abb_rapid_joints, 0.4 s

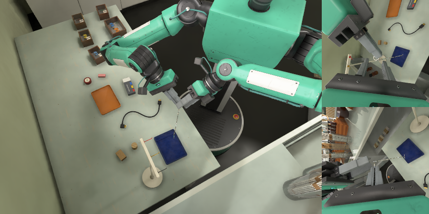R joints 48 48 -25 129 -81 87 53, 454 -155 384, 9 70 -71, 28 -70 -66, 2. L joints 118 15 -102 123 -114 53 -3, 465 -124 392, 47 -51 -72, -62 40 -68, 40. Torso joints 669. Camera 853 -46 1104, -43 -19 -88, -41 91 1
T_ROB_R: MoveAbsJ [47.7,48.4,-24.9,128.8,-80.7,86.7,53.0], vmax, fine, tool0;
T_ROB_R: g_MoveTo 1.6;
T_ROB_L: MoveAbsJ [118.2,15.1,-102.3,123.1,-113.6,52.7,-3.1], vmax, fine, tool0;
T_ROB_L: g_MoveTo 40.0;
Set_torso [669.1];

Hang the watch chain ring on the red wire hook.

T_ROB_R: MoveAbsJ [50.3,46.9,-27.2,125.8,-83.5,88.9,46.9], vmax, fine, tool0;
T_ROB_R: g_MoveTo 3.2;
T_ROB_L: MoveAbsJ [124.3,21.3,-100.6,127.8,-103.9,54.3,-8.9], vmax, fine, tool0;
